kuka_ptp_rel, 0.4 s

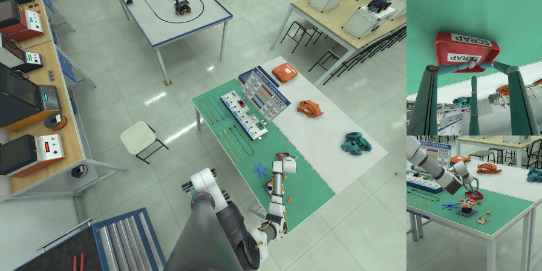R joints 39 20 -61 79 16 -57 6, 742 -68 44, 60 11 -79, 48 74 47, 36, tips 0 -25 199, 21 12 199, -21 12 199. Torso joints 485. Base. Camera 3 44 1185, 16 32 -93, 89 -46 0

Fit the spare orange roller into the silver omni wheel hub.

PTP_REL {A1 2.75, A2 6.78, A3 -1.13, A4 10.08, A5 7.16, A6 -10.35, A7 -8.80}
GRIP(37.8)
